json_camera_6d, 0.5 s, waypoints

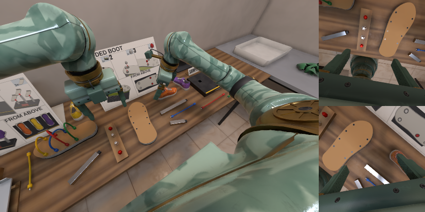R -9 -85 529, -33 55 76, 9 -79 61, 110. L -164 10 359, 0 63 78, 86 -40 31, 93. Base. Camera 1329, 0 -61 -79
{"right": {"position": [-0.009, -0.085, 0.529], "rotation": [-0.938, -0.276, -0.211, 0.094, -0.787, 0.610], "gripper": 0.110}, "left": {"position": [-0.164, 0.010, 0.359], "rotation": [-0.506, -0.672, 0.540, 0.862, -0.397, 0.315], "gripper": 0.093}, "base": [0.000, 0.000, 0.000]}

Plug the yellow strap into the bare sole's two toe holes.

{"right": {"position": [-0.009, -0.085, 0.530], "rotation": [-0.938, -0.276, -0.211, 0.095, -0.787, 0.609], "gripper": 0.045}, "left": {"position": [-0.234, 0.040, 0.359], "rotation": [-0.010, -0.708, 0.706, 1.000, -0.007, 0.007], "gripper": 0.025}, "base": [0.000, 0.000, 0.000]}
